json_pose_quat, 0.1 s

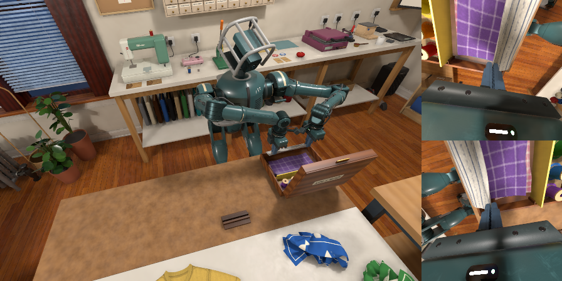R 377 65 103, 0 0 -100, 100 2 0, 2. L 377 256 102, 0 1 -100, -100 -1 0, 2. Base. Camera 985 -367 864, -71 12 -69, 23 97 -6
{"right": {"position": [0.377, 0.065, 0.103], "rotation": [0.001, -0.701, -0.713, 0.000], "gripper": 0.002}, "left": {"position": [0.377, 0.256, 0.102], "rotation": [0.004, -0.712, 0.703, 0.005], "gripper": 0.002}, "base": [0.000, 0.000, 0.000]}

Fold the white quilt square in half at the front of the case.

{"right": {"position": [0.391, 0.065, 0.089], "rotation": [0.001, -0.701, -0.713, -0.001], "gripper": 0.001}, "left": {"position": [0.390, 0.256, 0.088], "rotation": [0.005, -0.712, 0.703, 0.004], "gripper": 0.000}}
